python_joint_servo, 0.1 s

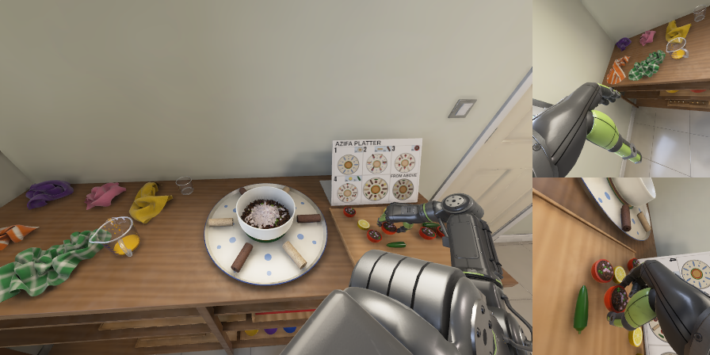R joints -37 36 80 81 81 -89 -90, 112 -682 60, 12 -25 -96, 92 40 0, 30, tips 15 14 125, 15 74 125, 7 43 71, -10 40 64, -21 39 58. L joints 49 113 -5 108 113 -90 15, 289 438 469, 0 0 -100, -100 0 0, 96, tips 15 12 123, 21 -106 124, 4 -106 125, -13 -107 122, -28 -104 102. Torso joints 461. Base. Head -40 37. Camera 85 -57 614, 61 -51 -60, -64 -77 0
right.servo_j([-0.639, 0.621, 1.405, 1.419, 1.406, -1.547, -1.576])
right.gripper.move(0.030)
right.move_thumb(0.015, 0.014, 0.125)
right.move_index(0.015, 0.074, 0.125)
right.move_middle(0.007, 0.043, 0.071)
right.move_ring(-0.010, 0.040, 0.064)
right.move_little(-0.021, 0.039, 0.058)
left.servo_j([0.856, 1.964, -0.085, 1.892, 1.979, -1.576, 0.264])
left.gripper.move(0.096)
left.move_thumb(0.015, 0.012, 0.123)
left.move_index(0.021, -0.106, 0.124)
left.move_middle(0.004, -0.106, 0.125)
left.move_ring(-0.013, -0.107, 0.122)
left.move_little(-0.028, -0.104, 0.102)
torso.move(0.461)
base.move(0.000, 0.000, 0.000)
head.move(-0.697, 0.649)

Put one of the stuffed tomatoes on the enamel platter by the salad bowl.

right.servo_j([-0.666, 0.623, 1.433, 1.562, 1.454, -1.626, -1.498])
right.gripper.move(0.015)
right.move_thumb(0.015, 0.019, 0.124)
right.move_index(0.015, 0.070, 0.125)
right.move_middle(0.007, 0.043, 0.070)
right.move_ring(-0.010, 0.040, 0.062)
right.move_little(-0.021, 0.039, 0.056)
left.servo_j([0.854, 1.964, -0.085, 1.891, 1.979, -1.576, 0.264])
